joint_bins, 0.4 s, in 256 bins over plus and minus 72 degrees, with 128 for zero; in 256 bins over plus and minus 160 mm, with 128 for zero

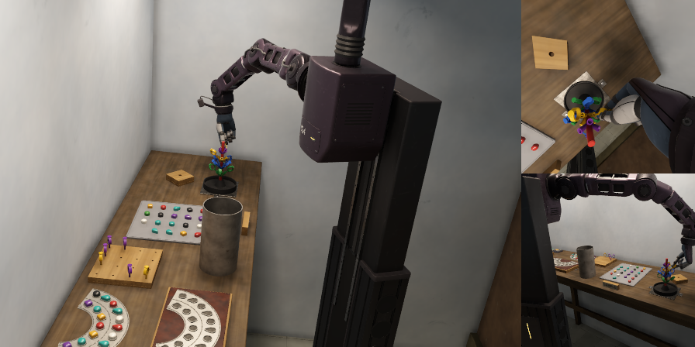R joints 20 90 -85 48 143 -60 40, 152 -608 993, 5 73 -69, -26 -65 -71, 0, tips 13 34 105, 14 45 106, 5 37 57, -8 34 51, -18 33 47. Torso joints 861. Base. Camera 683 1199 1740, -32 -86 -41, -95 31 10

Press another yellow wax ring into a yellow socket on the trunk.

128 128 128 129 128 129 129 0 128 128 128 128 128 128 128 128 128 128 128 128 128 128 128 128 128 128 128
